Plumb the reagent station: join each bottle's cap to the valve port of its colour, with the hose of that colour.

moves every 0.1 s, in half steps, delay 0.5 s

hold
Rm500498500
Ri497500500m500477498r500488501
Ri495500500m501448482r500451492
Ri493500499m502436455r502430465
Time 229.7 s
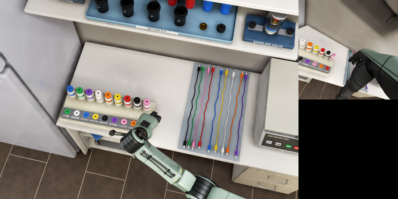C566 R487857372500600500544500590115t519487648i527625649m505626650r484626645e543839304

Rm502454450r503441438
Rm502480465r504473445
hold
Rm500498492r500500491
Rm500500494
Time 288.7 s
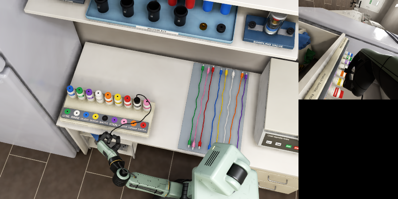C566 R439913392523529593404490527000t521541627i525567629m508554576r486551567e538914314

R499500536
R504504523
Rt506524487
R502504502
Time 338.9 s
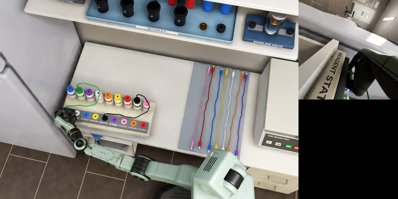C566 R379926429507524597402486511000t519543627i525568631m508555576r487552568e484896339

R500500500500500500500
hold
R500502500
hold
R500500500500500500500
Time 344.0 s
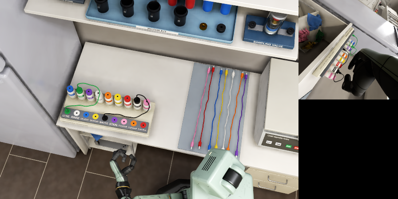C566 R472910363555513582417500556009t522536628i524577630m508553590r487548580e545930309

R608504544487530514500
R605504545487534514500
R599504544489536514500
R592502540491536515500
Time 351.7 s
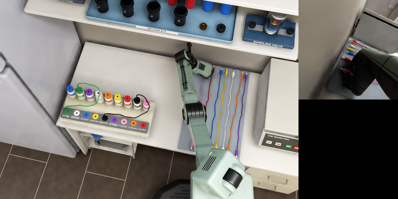C566 R571942492508597523595500470000t523543627i524569630m508552583r487548574e545877400

Rm500501497r500501497
R500500500
R500488500
R500474500m500501499r500502499
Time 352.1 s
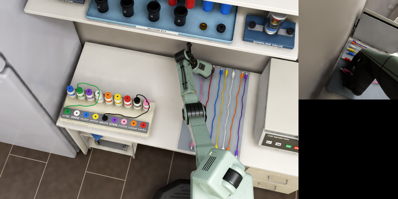C566 R571942492508597523595500470000t523543628i525569630m508552579r487549571e545877400

R500466500
R500468498
R500482500
R500494500
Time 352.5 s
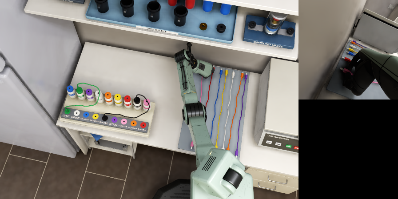C566 R571941492508597523595500469000t523543628i525569631m508553576r487550568e545877400

hold
hold
hold
hold
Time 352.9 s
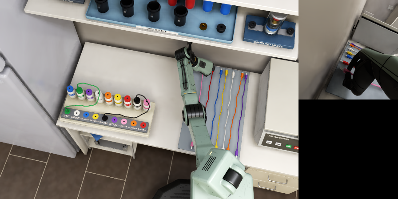C566 R571935492508597523595500470000t523543628i525569631m508554575r487552567e545878399

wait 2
R500484492
R500468482
R499464471502496500500
R499468463502492498500t502522487i505476482
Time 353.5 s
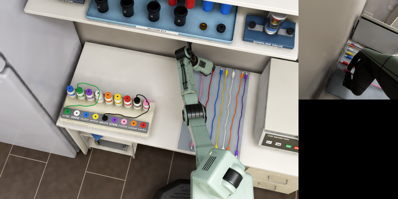C566 R571935492508597523595500470000t523543627i525569631m508554575r487552567e545878399

R499468461500490498500
R500468459501488496500
R501476453499482494500
R501486445498474491500
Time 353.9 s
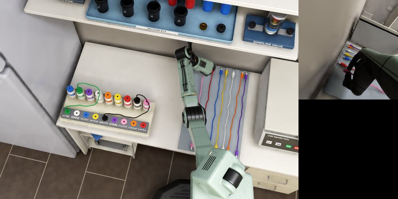C566 R571930489507597524596500471000t523543627i525569631m508554575r487552567e545885395

R499488443498472491500
R498488436494468489500
R497490424487460483500
R497492414480454480500
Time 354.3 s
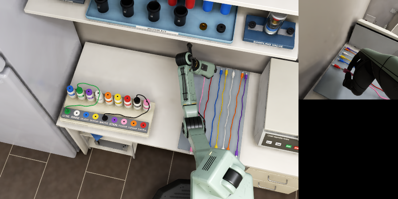C566 R571923480507596525598498481000t523543627i524569631m508554575r487552567e545897386

R495492409474452475500
R496492407471452472500
R493494409467452471500
R495494411465454469500
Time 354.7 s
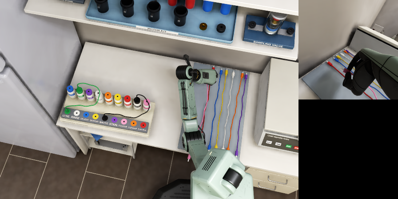C566 R570920465509597523599489507000t523543627i524569631m508554575r487552567e546910371

R495494413463456468500
R492496415463456468500
R492496417463458468500
R493496419462460466500
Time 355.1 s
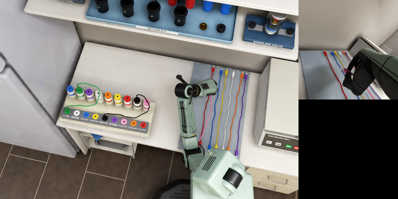C566 R570918444523597508586476546000t523543627i524569631m508554575r487552567e546921354

R493496421462460466500i506475481
R493498423462460466500
R490500425462462466500
R482500427466460467500
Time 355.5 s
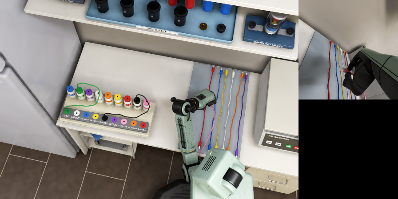C566 R570916425546589495558474577000t523543627i524569631m508554575r487552567e547927338

R462502433476458469500
R444504440483458472500
R434506450490462480500
R432506460497464485500
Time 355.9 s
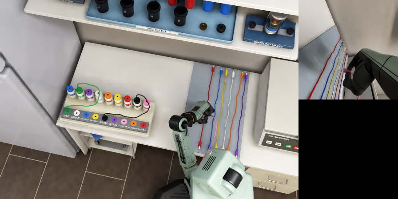C566 R569915407569571490526487596000t523543627i524569631m508554575r487552567e550930322

R432508464501464486500
R432508464501464486500
R432506464501464486500
R434506465503462486500
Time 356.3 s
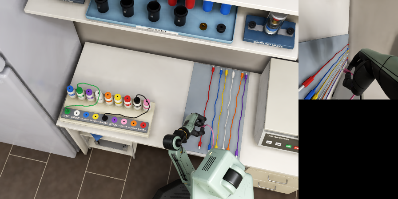C566 R559914394583555507494498600000t523543627i524569631m508554575r487552567e558930306

R434508465505462487500
R434510465505462487500t502522488
R434508465505462487500
R430508464507462487500
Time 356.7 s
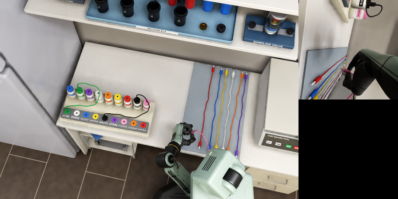C566 R545915387584545531466499594000t523543627i524569631m508554575r487552567e570929300

R426508461511464488500
R426510459511464488500
R417510457513462488500
R405510453516462489500
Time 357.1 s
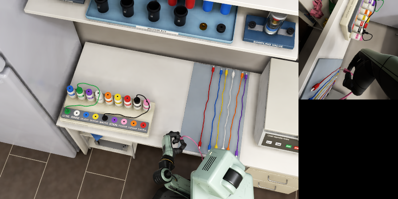C566 R530915380576534556440501580000t523543628i524569631m508554575r487552567e581927303

R397504453516466493500
R389492462513470496500
R388476480507476497500
R387460496500482500500
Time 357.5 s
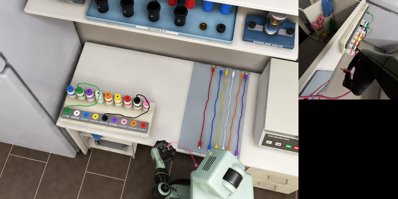C566 R513916372559521578420501560000t523543628i524569631m508554575r487552567e585926311

R386446508495486503500
R387440517493486503500
R386438518491486502500
R386436518491486502500
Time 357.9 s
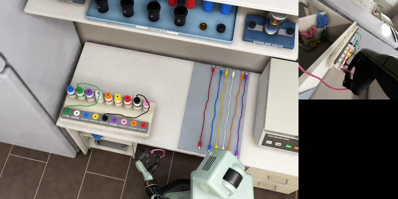C566 R489913365541510591409500541000t523543628i524569631m508554575r487552567e574928314

R386436518493486503500
R386436518493486505500
R400440521493488505500
R424446526493488503500
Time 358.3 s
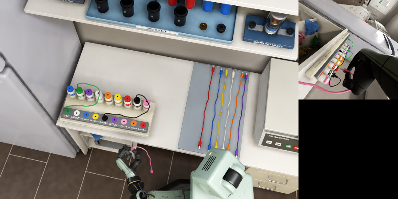C566 R465901368533515593406501533000t523543628i524569631m508554575r487552567e549930310

R468458537496490501500
R525474548498494502500
R570486557t502522488i506475480
R596494562500498502500
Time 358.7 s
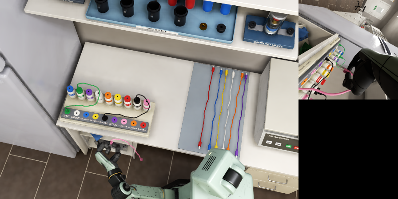C566 R442888372525520595403501525000t523543628i524569631m508554575r487552567e523926311

R606496564
R607498566
R599498568
R581500573
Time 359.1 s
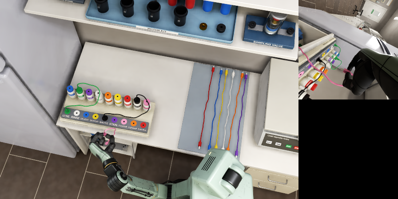C566 R445882382520522595402501521000t523543628i524569631m508554575r487552567e522925315

R570502579
R559502583
R551502585
R545508590
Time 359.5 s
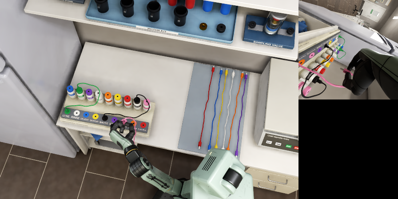C566 R467881396519523595402500520000t523543628i525569631m508554575r487552567e537929317

R543516594
R532524578t503526485i506475483
R518530554
R507530528
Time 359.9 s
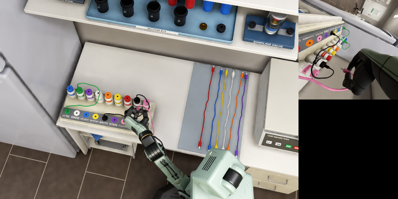C566 R481881415520523595402500520000t523543628i525569631m508554575r487552567e542929320

R500522508i506473481
R500512500
hold
R500502500
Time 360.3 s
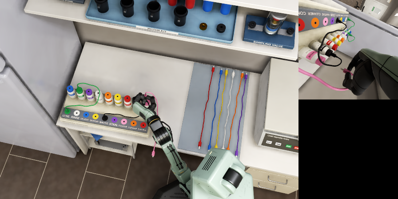C566 R488886432520523595402501520000t523543628i524569632m508554575r487552567e544929324

hold
hold
hold
hold
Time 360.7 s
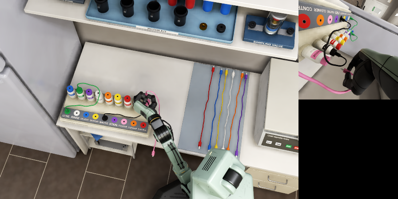C566 R489889433520523595402500520000t523543628i524569632m508554575r487552567e545929323

hold
R504512503
R506526503498500502500
R506536501
R502542498500498502500
R497538495
R493528495
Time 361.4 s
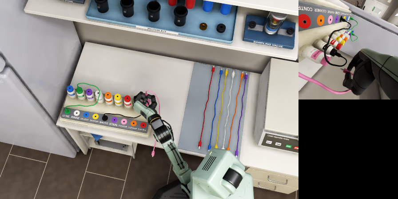C566 R488890433520523595402500520000t523543628i524569632m508554575r487552567e546929322

R494518497
R498512500
R500510500
R500512498
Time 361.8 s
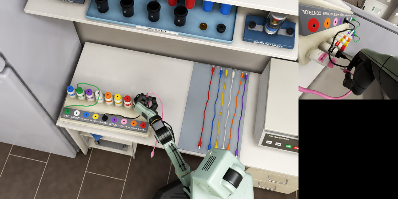C566 R489898433519524595402499520000t523543628i524569632m508554575r487552567e550930317

R500510498
R500508500t504526484
hold
hold
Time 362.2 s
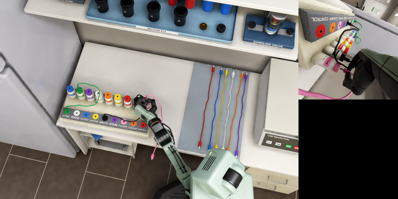C566 R488902432519524595402499520000t523543628i524569632m508554575r487552567e551930315

hold
hold
hold
hold
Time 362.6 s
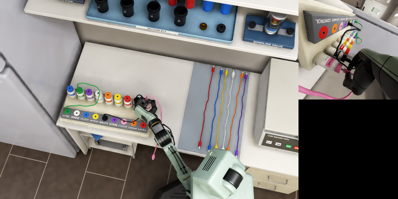C566 R489903432519523595402499520000t523543628i524569632m508554575r487552567e551930314

hold
R500510502
R500514502500500502500
R502518500499500504500
